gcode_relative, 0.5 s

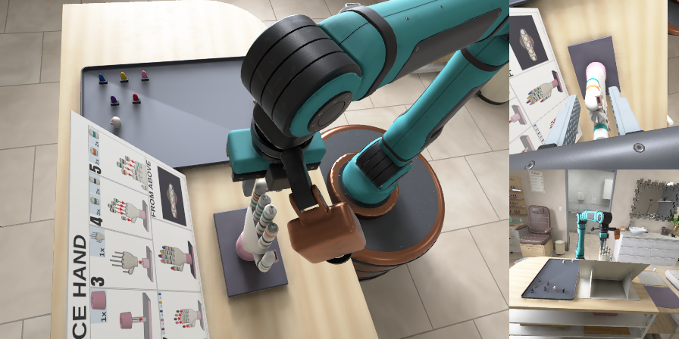R 600 192 243, 0 1 -100, -100 4 0, 37. Camera 723 382 692, -23 -42 -88, -96 26 12

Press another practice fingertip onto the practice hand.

G91 G1 X27.6 Y-27.1 Z38.7
